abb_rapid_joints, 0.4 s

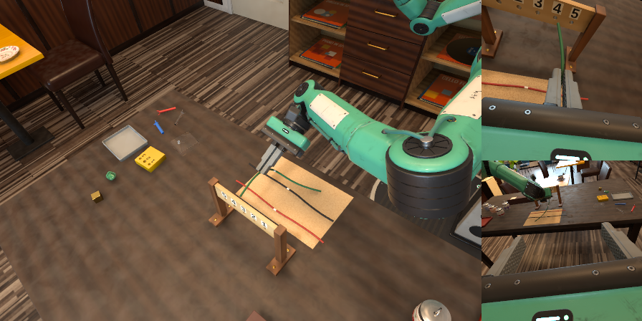R joints 48 16 -17 98 -79 82 -39, 593 -35 1090, -7 98 -18, 100 7 0, 110. L joints -47 96 28 123 -147 101 129, 445 621 901, 16 82 -54, 99 -11 12, 4. Torso joints 555. Camera 128 997 1511, 47 -45 -76, -78 -62 -11
T_ROB_R: MoveAbsJ [47.6,16.2,-17.4,98.4,-79.2,81.7,-38.8], vmax, fine, tool0;
T_ROB_R: g_MoveTo 110.0;
T_ROB_L: MoveAbsJ [-47.0,96.2,27.6,122.9,-147.1,100.7,129.2], vmax, fine, tool0;
T_ROB_L: g_MoveTo 3.8;
Set_torso [554.9];

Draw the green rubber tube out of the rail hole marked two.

T_ROB_R: MoveAbsJ [47.5,16.2,-17.4,98.4,-79.2,81.7,-38.8], vmax, fine, tool0;
T_ROB_L: MoveAbsJ [-44.8,99.5,23.6,121.6,-145.3,98.9,131.2], vmax, fine, tool0;
T_ROB_L: g_MoveTo 0.0;
